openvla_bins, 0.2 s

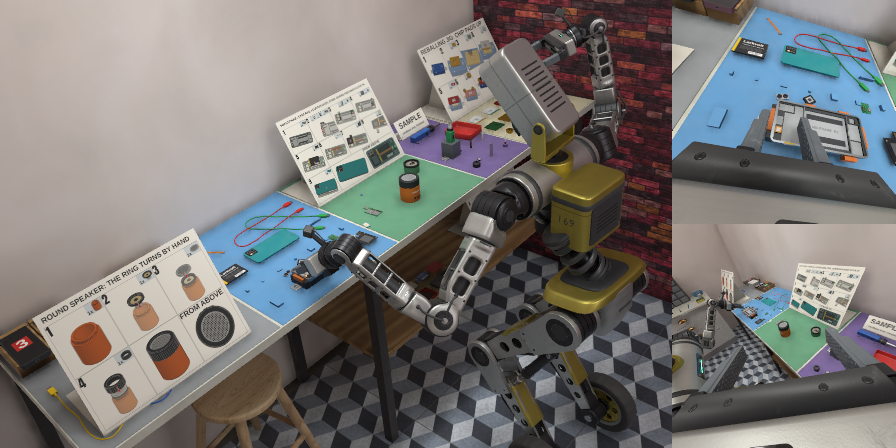R 582 -490 2056, -87 47 11, -17 -51 84, 110. L -79 111 1838, -50 24 83, 70 -46 55, 40. Base. Camera 1125, -13 -84 -53

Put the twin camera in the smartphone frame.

128 128 128 128 128 128 255 128 128 128 128 128 128 93 128 128 128
